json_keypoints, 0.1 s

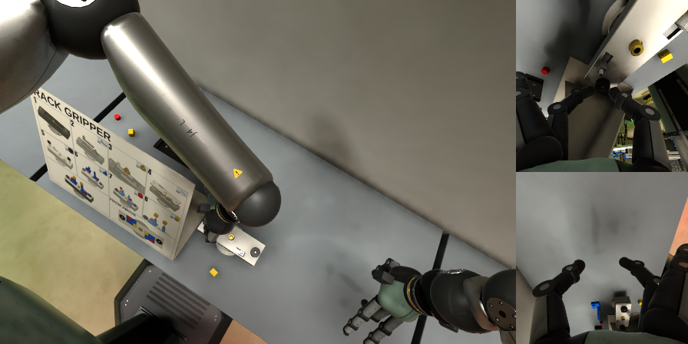R 405 -415 1006, -1 0 -100, -100 1 1, 52, tips 0 -35 145, 23 103 129, 0 34 147, -23 103 129. L 348 -18 948, -15 30 -94, -88 -47 -1, 20, tips 0 20 145, 23 -102 129, 0 -18 147, -23 -102 130. Base. Camera 274 -121 1582, 37 10 -93, 51 -85 11
{"right": {"points": [405.8, -414.6, 1125.8, 441.1, -415.3, 1005.6, 369.2, -414.8, 1006.0], "thumb": [0.0, -35.5, 145.1], "index": [23.0, 102.8, 129.1], "middle": [0.0, 34.1, 146.6], "ring": [-23.0, 102.7, 129.1]}, "left": {"points": [365.9, -54.2, 1060.6, 329.9, -27.8, 947.4, 365.4, -9.0, 947.7], "thumb": [0.0, 19.6, 144.9], "index": [23.0, -102.1, 129.4], "middle": [0.0, -18.3, 146.7], "ring": [-23.0, -102.3, 129.5]}, "base": [0.0, 0.0, 0.000]}

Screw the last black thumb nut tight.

{"right": {"points": [405.4, -414.4, 1125.9, 440.6, -415.2, 1005.7, 368.9, -414.7, 1006.1], "thumb": [0.0, -35.5, 145.4], "index": [23.0, 102.7, 129.2], "middle": [0.0, 33.9, 146.7], "ring": [-23.0, 102.7, 129.2]}, "left": {"points": [375.2, -46.9, 1056.9, 333.5, -30.4, 943.7, 363.5, -3.0, 944.0], "thumb": [0.0, 20.3, 144.7], "index": [23.0, -102.8, 129.3], "middle": [0.0, -18.3, 146.6], "ring": [-23.0, -102.8, 129.4]}, "base": [-0.1, 0.2, 0.000]}
